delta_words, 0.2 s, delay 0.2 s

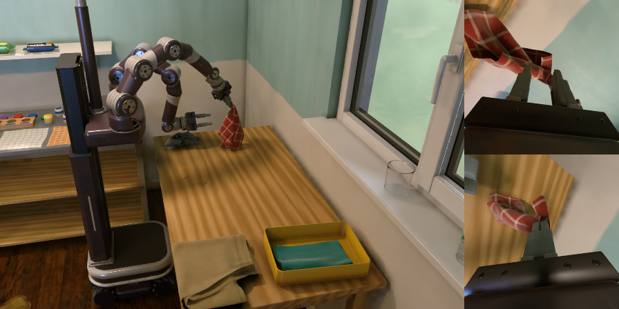R -7 813 2008, 39 85 36, 55 -53 64, 2. L -113 915 2024, 97 -4 24, -17 -84 52, 36. Base. Camera 1074, 1 49 87, 100 -1 0

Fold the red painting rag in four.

R right 0 close 2 L right 27 up 9 away 19 tipaway 14 cw 5 tipright 1 B500500500
